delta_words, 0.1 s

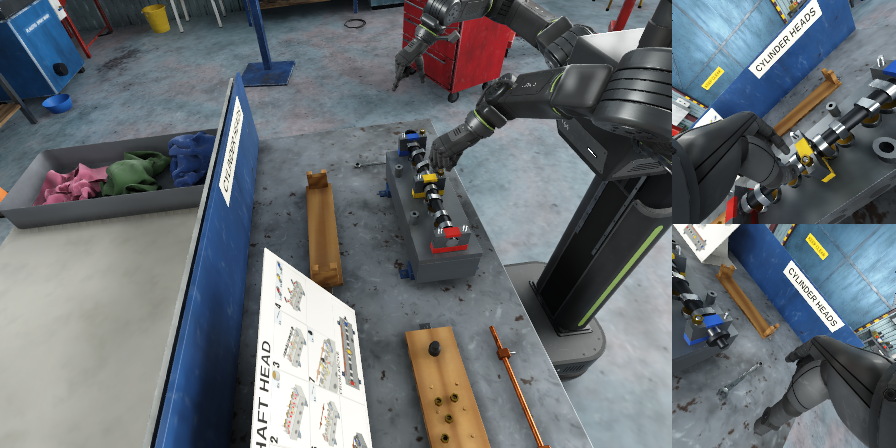R 164 521 1023, 0 100 0, -93 0 -36, 57, tips 13 -9 104, 13 85 105, 5 36 62, -8 34 55, -18 33 50. L 199 558 680, -6 100 0, 99 6 8, 9, tips 13 -24 104, 13 -53 105, 6 -38 53, -9 -36 47, -18 -35 43. Base. Camera 773, -6 73 68, 100 9 0

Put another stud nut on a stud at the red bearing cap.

R near 1 tipaway 0t500500500i500501499m500500500l500500500 L left 8 up 10 near 66 cw 1 open 2t500501500i499498500m500502506r500502505l500502504 B500500500
